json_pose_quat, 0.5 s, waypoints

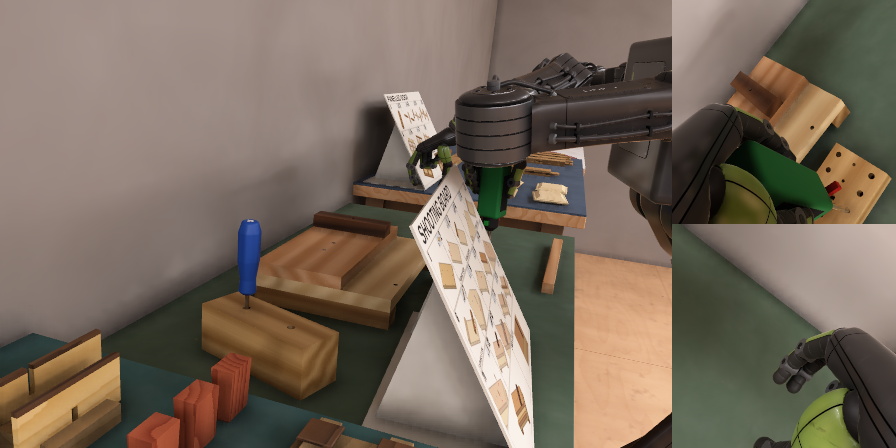R 431 -398 141, 0 -1 -100, 98 -21 0, 47, tips 15 16 124, 24 77 125, 6 78 125, -10 40 67, -21 39 60. L 305 -37 208, -2 0 -100, -86 51 2, 35, tips 17 -21 124, 22 -71 125, 4 -71 125, -13 -70 122, -28 -66 109. Base. Camera 399 1058 408, 17 -95 -26, -98 -19 7
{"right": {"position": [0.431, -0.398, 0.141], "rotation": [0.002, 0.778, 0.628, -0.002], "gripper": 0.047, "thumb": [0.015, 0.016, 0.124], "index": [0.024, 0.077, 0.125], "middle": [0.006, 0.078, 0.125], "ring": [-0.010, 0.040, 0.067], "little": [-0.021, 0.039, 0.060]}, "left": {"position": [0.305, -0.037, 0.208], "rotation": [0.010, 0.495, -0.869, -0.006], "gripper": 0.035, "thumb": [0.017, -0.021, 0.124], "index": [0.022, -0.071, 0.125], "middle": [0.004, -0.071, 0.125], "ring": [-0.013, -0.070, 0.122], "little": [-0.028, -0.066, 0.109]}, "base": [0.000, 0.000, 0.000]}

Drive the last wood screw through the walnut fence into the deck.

{"right": {"position": [0.432, -0.398, 0.141], "thumb": [0.015, 0.015, 0.124], "index": [0.024, 0.078, 0.125], "middle": [0.006, 0.078, 0.126]}, "left": {"position": [0.305, -0.037, 0.248], "rotation": [0.009, 0.495, -0.869, -0.005], "gripper": 0.020, "thumb": [0.018, -0.070, 0.101], "index": [0.020, -0.042, 0.115], "middle": [0.005, -0.054, 0.118], "ring": [-0.011, -0.062, 0.120]}}
